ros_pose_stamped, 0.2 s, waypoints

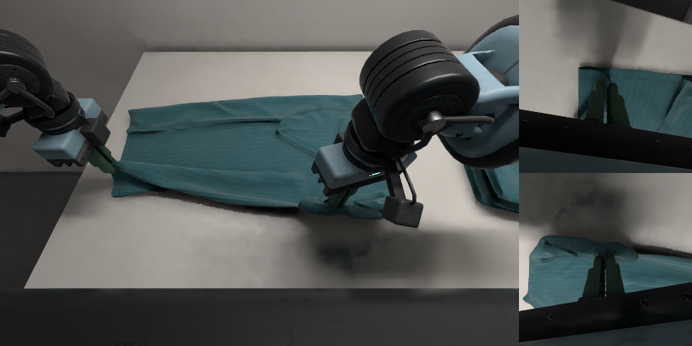R 372 -131 897, 0 1 -100, -29 96 1, 4. L 463 306 860, 0 0 -100, 100 1 0, 6. Base. Head 0 57. Camera 205 0 1229, 54 0 -84, 0 -100 0
right_pose: {position: {x: 0.3721, y: -0.1310, z: 0.8974}, orientation: {x: 0.146, y: -0.989, z: -0.003, w: 0.002}}
right_gripper: {position: 0.0042}
left_pose: {position: {x: 0.4628, y: 0.3061, z: 0.8605}, orientation: {x: 0.704, y: 0.710, z: 0.000, w: 0.002}}
left_gripper: {position: 0.0060}
base: {forward: 0.0000, left: 0.0000, turn_left: 0.000}
head: {pan: 0.000, tilt: 0.998}

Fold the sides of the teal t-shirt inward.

right_pose: {position: {x: 0.3721, y: -0.1310, z: 0.9174}, orientation: {x: 0.152, y: -0.988, z: -0.003, w: 0.002}}
right_gripper: {position: 0.0060}
left_pose: {position: {x: 0.4588, y: 0.3061, z: 0.8645}, orientation: {x: 0.706, y: 0.709, z: 0.000, w: 0.002}}
